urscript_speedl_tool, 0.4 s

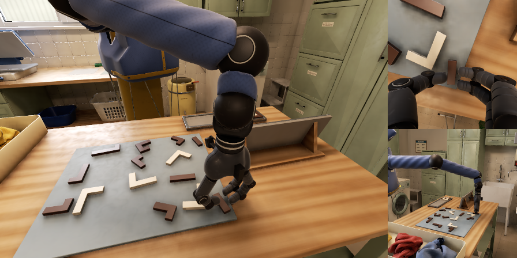R 71 402 304, -1 100 0, 90 1 43, 19, tips 0 -22 159, 15 20 160, -15 20 160. Camera 430, -1 52 86, 100 1 0

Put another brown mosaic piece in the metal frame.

speedl(in_tool([0.000, -0.001, 0.025, 0.00, 0.00, 0.00]), a=5)
rq_move(222)
set_thumb([0.000, 0.000, 0.000])
set_index([0.000, 0.000, 0.000])
set_middle([0.000, 0.000, 0.000])
